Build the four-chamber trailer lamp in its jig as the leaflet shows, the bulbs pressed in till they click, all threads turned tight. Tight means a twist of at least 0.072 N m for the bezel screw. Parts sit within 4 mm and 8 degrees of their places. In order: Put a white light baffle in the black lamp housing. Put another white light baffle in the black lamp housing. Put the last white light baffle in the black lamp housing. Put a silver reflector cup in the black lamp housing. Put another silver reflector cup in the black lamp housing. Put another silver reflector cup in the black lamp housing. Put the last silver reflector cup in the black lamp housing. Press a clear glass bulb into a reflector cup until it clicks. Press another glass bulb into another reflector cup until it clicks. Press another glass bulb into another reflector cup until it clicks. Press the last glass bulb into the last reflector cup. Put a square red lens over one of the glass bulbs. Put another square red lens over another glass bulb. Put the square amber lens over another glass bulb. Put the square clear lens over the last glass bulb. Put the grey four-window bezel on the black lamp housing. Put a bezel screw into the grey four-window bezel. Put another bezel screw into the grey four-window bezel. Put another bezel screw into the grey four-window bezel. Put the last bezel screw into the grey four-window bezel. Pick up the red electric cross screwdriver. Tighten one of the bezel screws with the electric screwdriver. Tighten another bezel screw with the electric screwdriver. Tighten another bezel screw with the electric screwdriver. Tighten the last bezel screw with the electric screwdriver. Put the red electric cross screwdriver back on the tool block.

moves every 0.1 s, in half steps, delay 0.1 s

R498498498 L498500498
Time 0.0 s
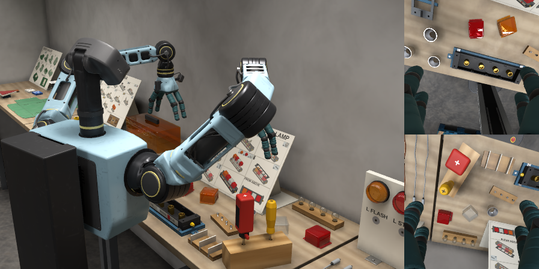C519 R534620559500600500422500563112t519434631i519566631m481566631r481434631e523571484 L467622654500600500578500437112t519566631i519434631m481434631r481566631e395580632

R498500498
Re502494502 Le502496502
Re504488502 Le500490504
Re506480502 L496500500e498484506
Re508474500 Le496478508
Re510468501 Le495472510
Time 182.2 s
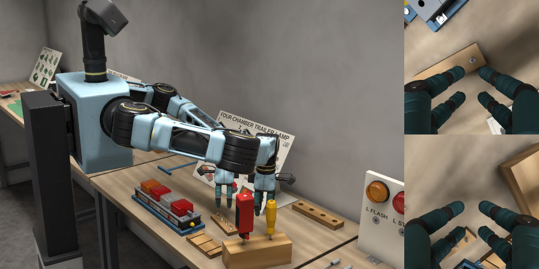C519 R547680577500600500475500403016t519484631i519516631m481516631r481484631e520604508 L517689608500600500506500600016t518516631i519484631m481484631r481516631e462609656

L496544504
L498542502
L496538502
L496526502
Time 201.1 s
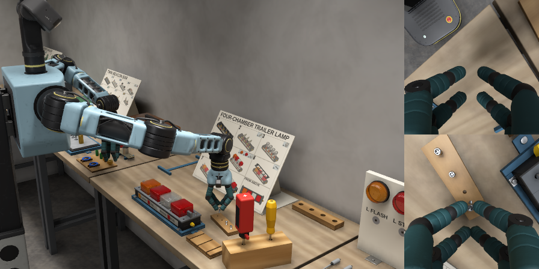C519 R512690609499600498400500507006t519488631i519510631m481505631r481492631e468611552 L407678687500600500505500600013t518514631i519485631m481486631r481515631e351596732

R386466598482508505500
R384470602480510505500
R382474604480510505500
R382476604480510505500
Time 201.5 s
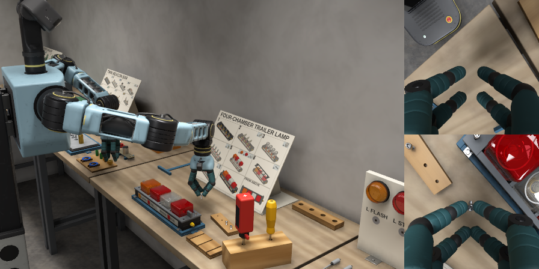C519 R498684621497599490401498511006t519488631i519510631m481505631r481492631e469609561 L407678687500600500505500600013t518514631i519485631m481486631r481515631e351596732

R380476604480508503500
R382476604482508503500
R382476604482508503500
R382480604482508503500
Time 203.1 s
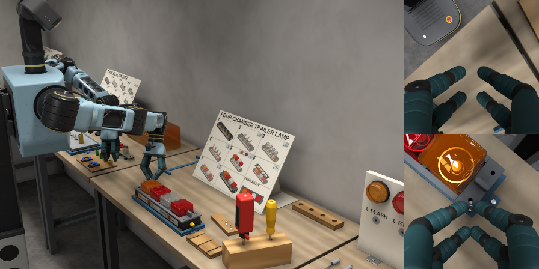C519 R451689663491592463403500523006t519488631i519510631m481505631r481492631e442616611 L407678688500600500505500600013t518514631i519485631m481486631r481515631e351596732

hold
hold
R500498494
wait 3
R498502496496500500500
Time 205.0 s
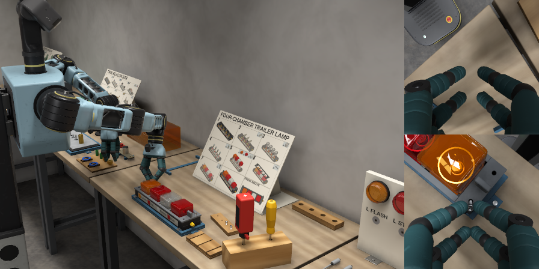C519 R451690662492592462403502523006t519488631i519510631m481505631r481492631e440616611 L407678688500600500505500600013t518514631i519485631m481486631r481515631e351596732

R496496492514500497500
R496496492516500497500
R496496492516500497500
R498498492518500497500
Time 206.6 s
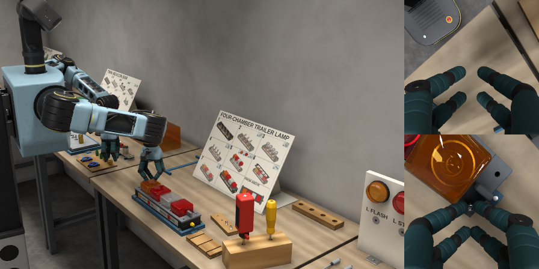C519 R450690660498600491403500523006t519488631i519510631m481505631r481492631e458616591 L407678688500600500505500600013t518514631i519485631m481486631r481515631e351596732

Rt499500500i500499500m500499500r500499500
Rt500498500i500502500m500502500r500498500
Rt500496500i500504500m500504500r500496500
hold
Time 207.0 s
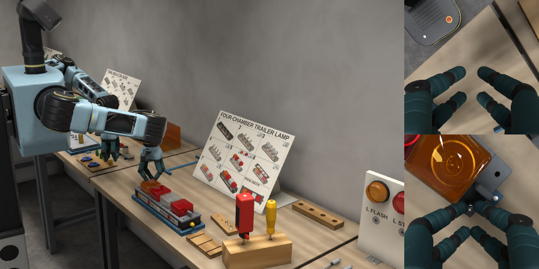C519 R450690660498600491403500523007t518487631i519510631m481506631r481490631e458616591 L407678688500600500505500600013t518514631i519485631m481486631r481515631e351596732

Rt500499500i500504500m500507500r500496500
Rt500501500i500502500m500506500
Rm500505500
R500486496
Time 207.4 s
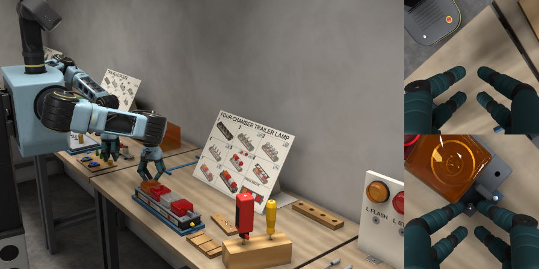C519 R450690660498600491403500523014t518484631i519514631m481512631r481486631e458616591 L407678688500600500505500600013t518514631i519485631m481486631r481515631e351596732

R500464496
R507442490502496500500t500499500i500502500m500502500r500498500
R515432479502488500500
R538438458502476502500
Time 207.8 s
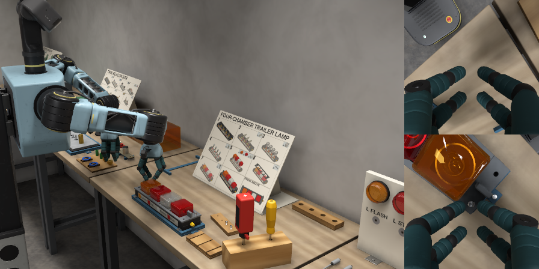C519 R450687660498600491403500523014t518485631i519515631m481515631r481485631e459614590 L407678688500600500505500600013t518514631i519485631m481486631r481515631e351596732

R564460431502460502500
R587480409504446504500
R598494395504438504500e534478396
R602500389504434504500e528478393
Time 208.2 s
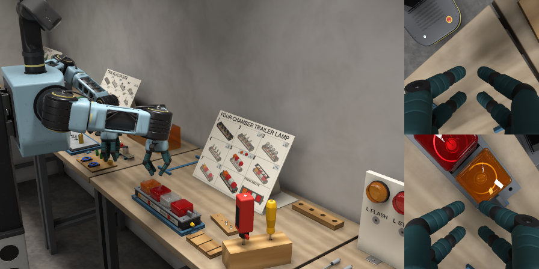C519 R458679652499600493400499506016t518484631i519516631m481516631r481484631e465610581 L407678688500600500505500600013t518514631i519485631m481486631r481515631e351596732

R602506389504434502500e520480397
R602510389504434502500
R604514390504434502500
R604518390504434502500
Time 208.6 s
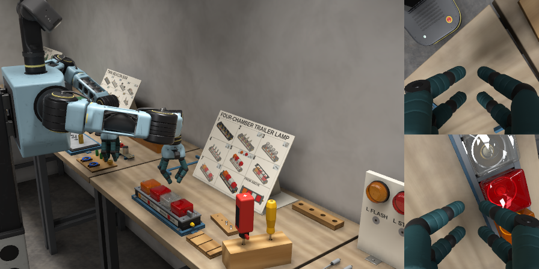C519 R475680636499600495404497472016t518484631i519516631m481516631r481484631e469607564 L407678687500600500505500600013t518514631i519485631m481486631r481515631e351596732

R604520390504432500500
R602522389504432500500
R602522389504432500500
R602522391504434498500
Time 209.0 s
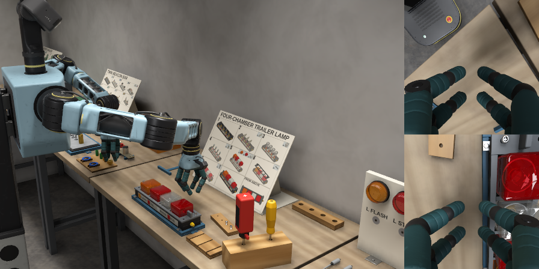C519 R491683620499600497420497440016t518484631i519516631m481516631r481484631e469606551 L407678687500600500505500600013t518514631i519485631m481486631r481515631e351596732

R602520391504434498500
R594518401504440498500
R579516414502448498500
R555512439502462498500
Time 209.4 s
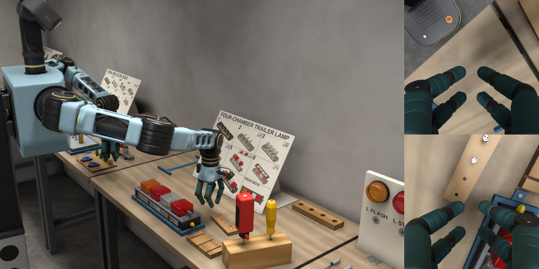C519 R505686605499600499442499419016t518484631i519516631m481516631r481484631e467607543 L407678687500600500505500600013t518514631i519485631m481486631r481515631e351596732

R532508464
hold
hold
hold
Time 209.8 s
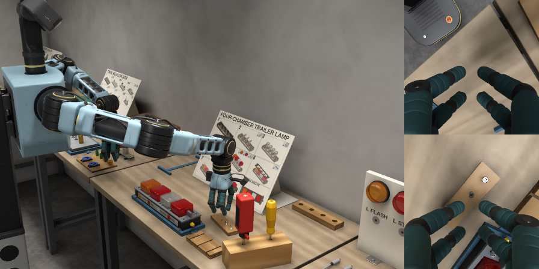C519 R515688596499600500460500409016t518484631i519516631m481516631r481484631e467607542 L407678687500600500505500600013t518514631i519485631m481486631r481515631e351596732

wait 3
R496498502
R496498504
hold
hold
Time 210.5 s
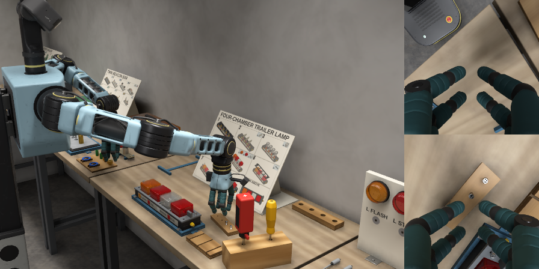C519 R515688596500600500460500408016t518484631i519516631m481516631r481484631e467607542 L407678687500600500505500600013t518514631i519485631m481486631r481515631e351596732

hold
hold
R498514498
R498530498
R498542498
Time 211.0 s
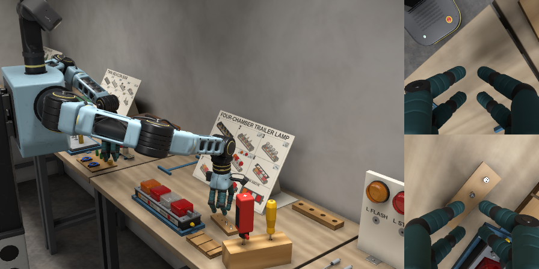C519 R515688596500600500460500408016t518484631i519516631m481516631r481484631e467607542 L407678687500600500505500600013t518514631i519485631m481486631r481515631e351596732

R498544498
R498540498
R498536500
R498524498
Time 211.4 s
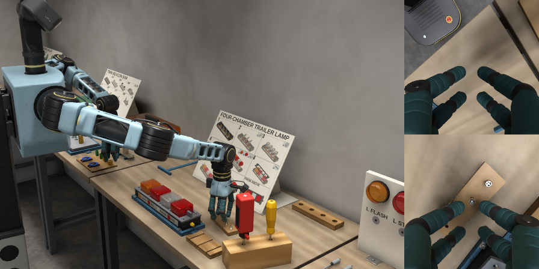C519 R515694596500600500460500408016t518484631i519516631m481516631r481484631e467610544 L407678687500600500505500600013t518514631i519485631m481486631r481515631e351596732

hold
hold
hold
hold
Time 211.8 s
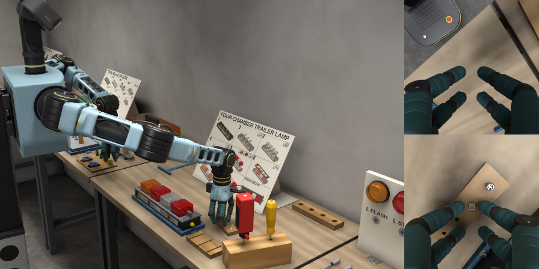C519 R515698596500600500460500408016t518484631i519516631m481516631r481484631e466612545 L407678687500600500505500600013t518514631i519485631m481486631r481515631e351596732

Rt500505500i500494500m500495500r500504500
hold
Rt500505500i500494500m500495500r500504500
Rt500505500i500494500m500495500r500504500
Rt500501500i500499499m500495500r500504500
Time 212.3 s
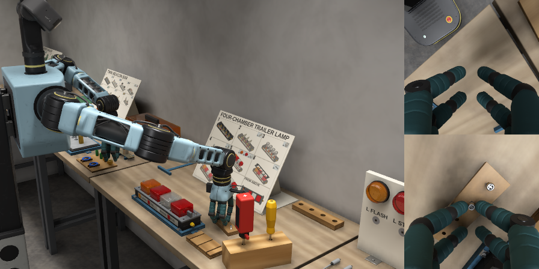C519 R515698596500600500460500408007t518489631i519512632m481512631r481487631e466612545 L407678687500600500505500600013t518514631i519485631m481486631r481515631e351596732

Rt500500499m500495500r500504500
R498500500i500499499m500495500r500504500
Rr500504500
Rt500501500i500497499m500498499r500501500
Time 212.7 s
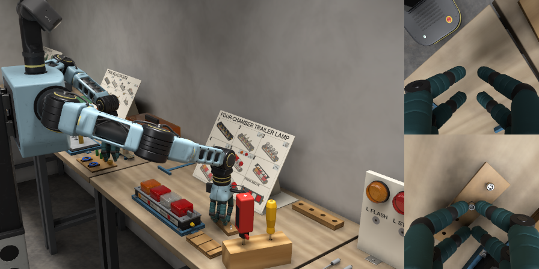C519 R515698596500600500460500408007t518489631i519512631m481507631r481491631e466612545 L407678687500600500505500600013t518514631i519485631m481486631r481515631e351596732

Rt500502499i500496498m500497498r500502498
Rt500503499i500496498r500503498
Ri500496499
hold
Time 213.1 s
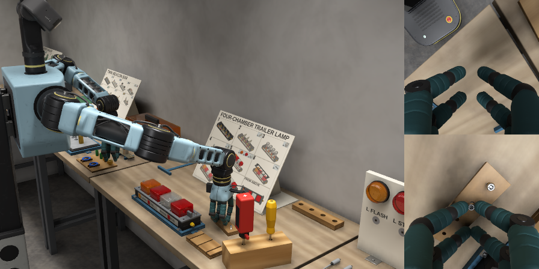C519 R515698596500600500460500408006t518489631i519511631m481505631r481492631e466612545 L407678687500600500505500600013t518514631i519485631m481486631r481515631e351596732

hold
R498478500
R494458502
R483440509500498498500
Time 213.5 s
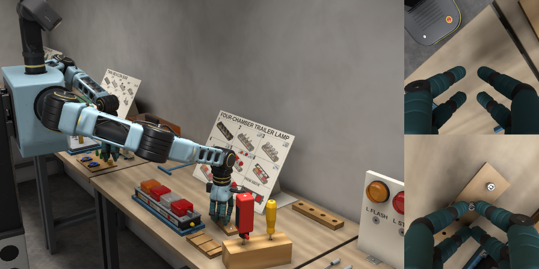C519 R515698596500600500460500408006t518489631i519511631m481506631r481492631e467612545 L407678687500600500505500600013t518514631i519485631m481486631r481515631e351596732

R465432518500496496500e501462474
R440424537500492492500
R415420551499490490500
R392430566499488488500
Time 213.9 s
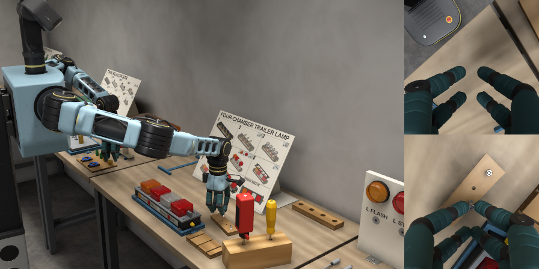C519 R512690598501600500461501408006t518489631i519511631m481506631r481492631e467606541 L407678687500600500505500600013t518514631i519485631m481486631r481515631e351596732

R378444575497486486500
R369464581497484484500
R365478585497484484500
R363488587497484484500
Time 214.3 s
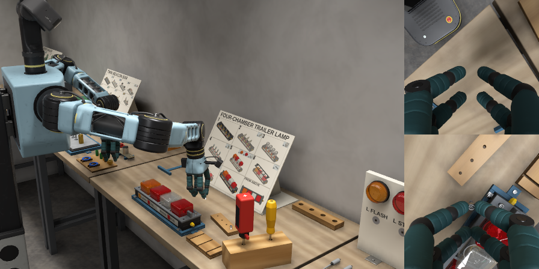C519 R494679609510599499468503405006t518489631i519511631m481506631r481492631e467602539 L407678687500600500505500600013t518514631i519485631m481486631r481515631e351596732

R363492587497484484500
R363496587497484484500
R363498585495484484500e510512611
R361500584495484484500e503514626
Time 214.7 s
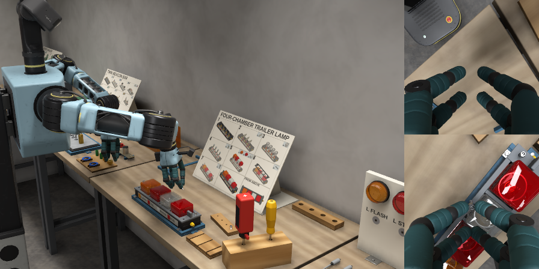C519 R474677623519598499476503403006t518489631i519511631m481506631r481492631e469604549 L407678687500600500505500600013t518514631i519485631m481486631r481515631e351596732

R363500587495484484500
R363502587495484484500
R365506585495484484500
R371522581495486484500
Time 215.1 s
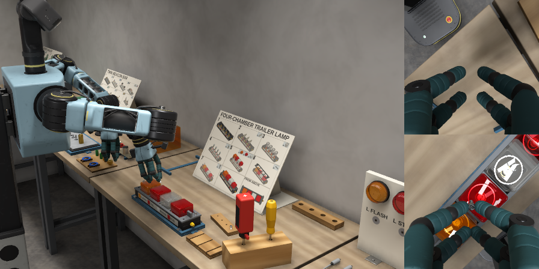C519 R453677636529596497485502401006t518489631i519511631m481506631r481492631e468606570 L407678687500600500505500600013t518514631i519485631m481486631r481515631e351596732

R382540572497486486500
R413558551497490490500
R448566529
R477552511
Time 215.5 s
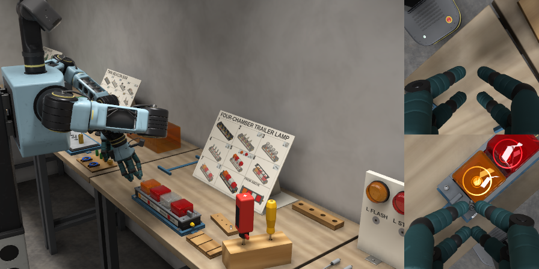C519 R435682648536593497492500400006t518489631i519511631m481506631r481492631e460612591 L407678688500600500505500600013t518514631i519485631m481486631r481515631e351596732

R492532500
hold
hold
hold
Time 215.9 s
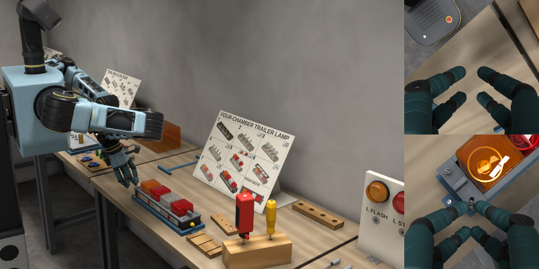C519 R432689649537593497493499400006t518489631i519511631m481506631r481492631e457615594 L407678687500600500505500600013t518514631i519485631m481486631r481515631e351596732

hold
hold
hold
R502498496
hold
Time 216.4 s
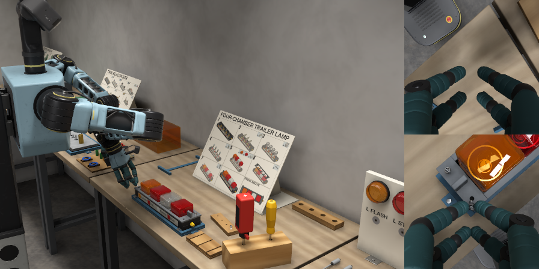C519 R432689649537593497494500400006t518489631i519511631m481506631r481492631e457616594 L407678688500600500505500600013t518514631i519485631m481486631r481515631e351596732

hold
R500500496
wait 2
R500502498498500496500
R502506498494500494500
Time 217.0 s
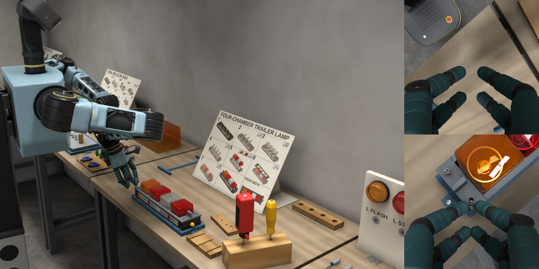C519 R432689649537593497494500400006t518489631i519511631m481506631r481492631e457615593 L407678688500600500505500600013t518514631i519485631m481486631r481515631e351596732

R502508498
R500508498
hold
hold
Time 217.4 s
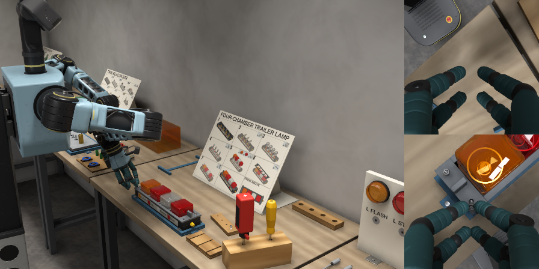C519 R433690649540592495493497400006t518489631i519511631m481506631r481492631e456616595 L407678688500600500505500600013t518514631i519485631m481486631r481515631e351596732

hold
hold
R500498498502500506500
R502498498503500510500
R504496498503500516500
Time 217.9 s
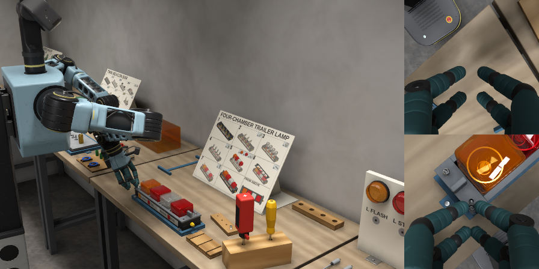C519 R433691649539592495494497400006t518489631i519511631m481506631r481492631e456616595 L407678688500600500505500600013t518514631i519485631m481486631r481515631e351596732

R504496496503500520500
R504496496503500522500
R504498496503500522500
R506498496503500522500
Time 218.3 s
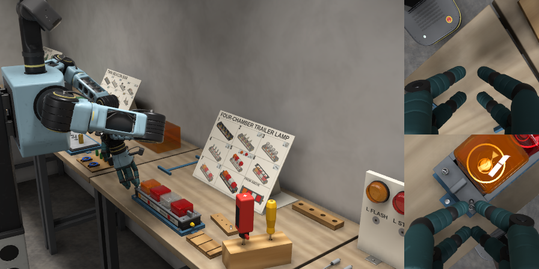C519 R433690649529596496494498400006t518489631i519511631m481506631r481492631e458616591 L407678688500600500505500600013t518514631i519485631m481486631r481515631e351596732

R506498496505500522500
R506498496505500522500
R504498496505500520500
R504498496503500518500
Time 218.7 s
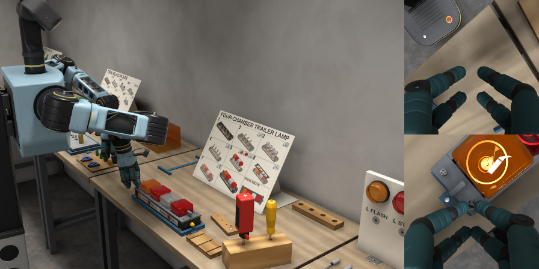C519 R434690649519598498494499400006t518489631i519511631m481506631r481492631e461616586 L407678688500600500505500600013t518514631i519485631m481486631r481515631e351596732

R504500496503500516500
R502500498501500512500
hold
R500500498
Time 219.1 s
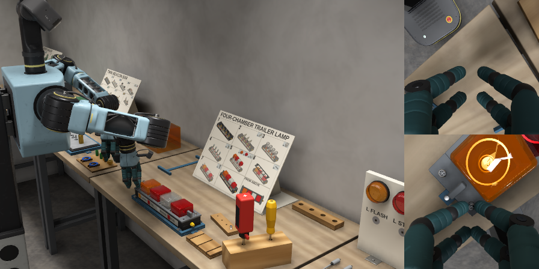C519 R434690649510600499494500400006t518489631i519511631m481506631r481492631e462616583 L407678688500600500505500600013t518514631i519485631m481486631r481515631e351596732

hold
hold
Rt500501500m500498499r500502499
Ri500499500m500499500r500501500
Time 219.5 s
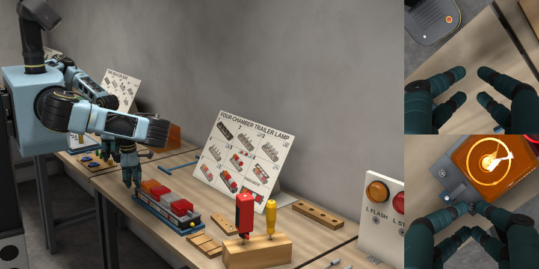C519 R434690649508600499494499400006t518489631i519511631m481506631r481492631e462617583 L407678688500600500505500600013t518514631i519485631m481486631r481515631e351596732

Rt500499500i500501500m500501500r500499500
Rt500497500i500504500m500503500r500497500
Rt500496500i500504500m500504500r500496500
Rm500504500r500496500
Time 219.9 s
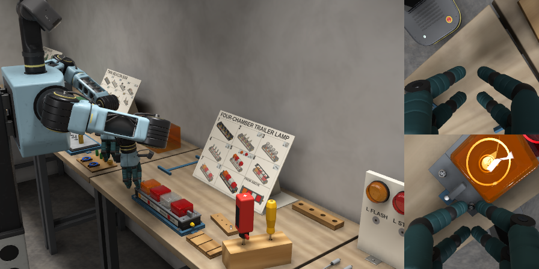C519 R434690649508600499494499400010t518487631i519513632m481507631r481490631e462617583 L407678688500600500505500600013t518514631i519485631m481486631r481515631e351596732

Rt500499500m500506500r500496500
Ri500500499m500505500
R498496498
R498476496m500502500
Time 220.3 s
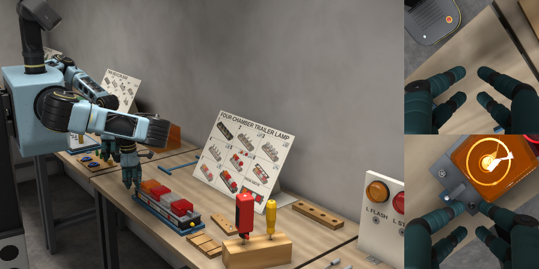C519 R434690649508600499494499400014t518485631i519515632m481513631r481486631e462617583 L407678688500600500505500600013t518514631i519485631m481486631r481515631e351596732

R500454496t500499500i500501500m500502500r500498500
R509436490500496500500m500502500
R521432481500490502500
R550448457498476502500
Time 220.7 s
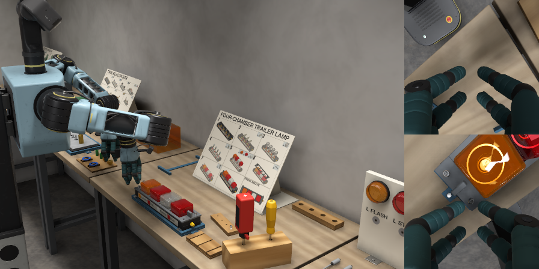C519 R435685649508600499494500400015t518484631i519515631m481515631r481485631e463614582 L407678688500600500505500600013t518514631i519485631m481486631r481515631e351596732

R578466436498464502500
R599484417498454504500
R611494410498448504500
R613498406496446504500
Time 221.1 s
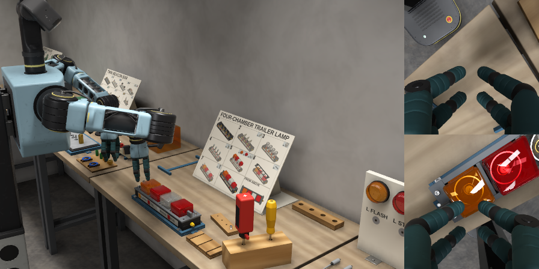C519 R447679639507600500513499401015t518484631i519515631m481516631r481484631e468609571 L407678688500600500505500600013t518514631i519485631m481486631r481515631e351596732

R615498406496446502500
R613498406496446502500
R615500406498446502500
R615500408498446502500
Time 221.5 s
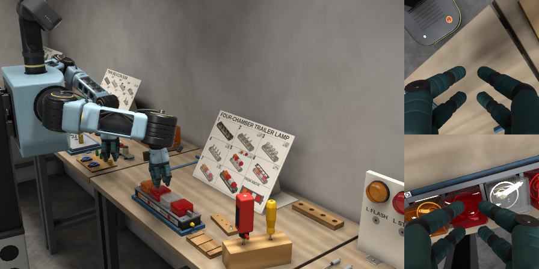C519 R465678626505600500541498409016t518484631i519516631m481516631r481484631e469605554 L407678687500600500505500600013t518514631i519485631m481486631r481515631e351596732

R615500406498446502500
R615500406498446502500e485480437
R615500406498446502500
R615504408498446502500
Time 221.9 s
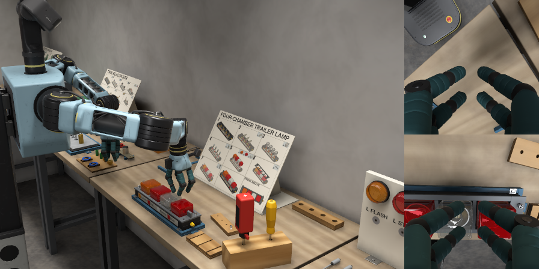C519 R483679612503600500565498424016t518484631i519516631m481516631r481484631e467602541 L407678687500600500505500600013t518514631i519485631m481486631r481515631e351596732

R613510408498446502500
R613520408498446502500
R611530410498446502500
R609536410500448502500
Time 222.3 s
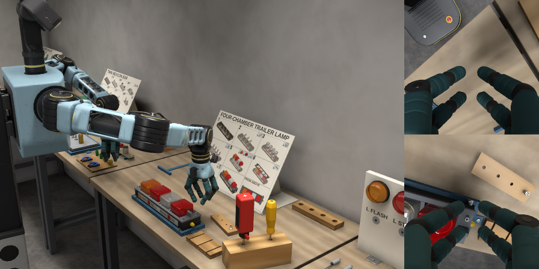C519 R499680600502600500582499443016t518484631i519516631m481516631r481484631e465601534 L407678687500600500505500600013t518514631i519485631m481486631r481515631e351596732

R605538416500448500500
R592534427500456500500
R573526440500464500500
R546516462500476500500
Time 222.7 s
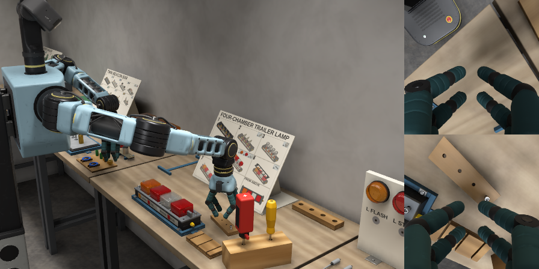C519 R517686585500600500595501469016t518484631i519516631m481516631r481484631e465604535 L407678687500600500505500600013t518514631i519485631m481486631r481515631e351596732

hold
R506502492
hold
hold
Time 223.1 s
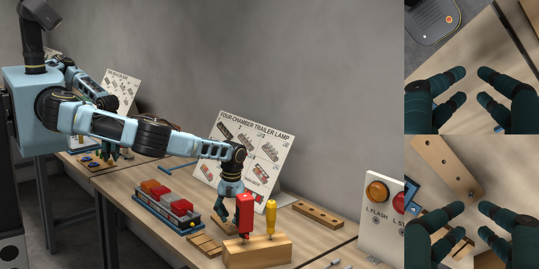C519 R522688582499600501597501476016t518484631i519516631m481516631r481484631e466605537 L407678687500600500505500600013t518514631i519485631m481486631r481515631e351596732

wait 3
R496498502
R496498504
hold
hold
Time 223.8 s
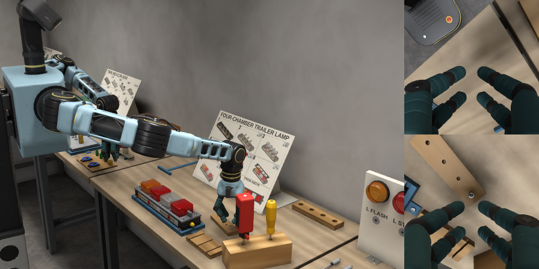C519 R521688582500600500597500476016t518484631i519516631m481516631r481484631e466605537 L407678687500600500505500600013t518514631i519485631m481486631r481515631e351596732

hold
hold
R498514500
R498530498
R498542498
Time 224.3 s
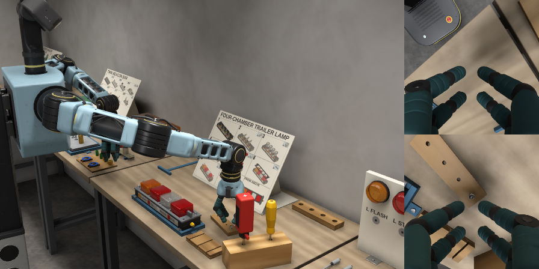C519 R521689582500600500597500476016t518484631i519516631m481516631r481484631e466605537 L407678687500600500505500600013t518514631i519485631m481486631r481515631e351596732

R498544498
R498542500500500498500
R496536500
R496524500
